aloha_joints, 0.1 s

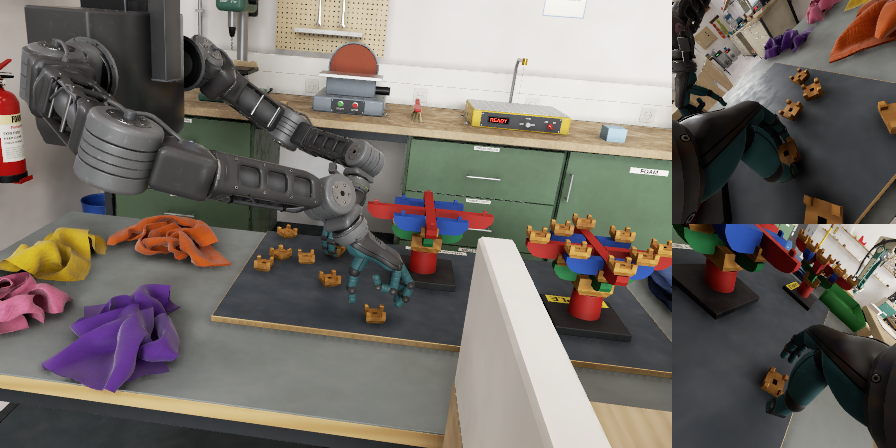R joints 79 41 -99 92 -127 46 -132, 617 -137 57, -1 0 -100, 94 34 0, 70, tips 15 4 124, 24 89 125, 7 89 125, -10 40 66. L joints 39 44 -52 99 87 -72 -60, 462 136 31, 0 0 -100, 13 99 0, 37, tips 15 -20 124, 24 -72 125, 6 -73 125, -10 -40 66. Torso joints 337. Base. Camera 783 -1106 549, -24 91 -34, 96 28 7
[0.682, 0.766, -0.916, 1.726, 1.525, -1.257, -1.042, 0.38, 0.015, -0.020, 0.124, 0.024, -0.072, 0.125, 0.006, -0.073, 0.125, -0.010, -0.040, 0.066, 1.374, 0.713, -1.728, 1.607, -2.215, 0.795, -2.304, 0.73, 0.015, 0.004, 0.124, 0.024, 0.089, 0.125, 0.007, 0.089, 0.125, -0.010, 0.040, 0.066, 0.337, 0.000, 0.000, 0.000]

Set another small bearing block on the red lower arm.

[0.680, 0.763, -0.918, 1.720, 1.521, -1.253, -1.046, 0.30, 0.015, -0.023, 0.124, 0.023, -0.069, 0.125, 0.006, -0.070, 0.125, -0.010, -0.040, 0.066, 1.373, 0.714, -1.728, 1.607, -2.215, 0.794, -2.304, 0.73, 0.015, 0.004, 0.124, 0.024, 0.089, 0.125, 0.007, 0.089, 0.125, -0.010, 0.040, 0.066, 0.337, 0.000, 0.000, 0.000]
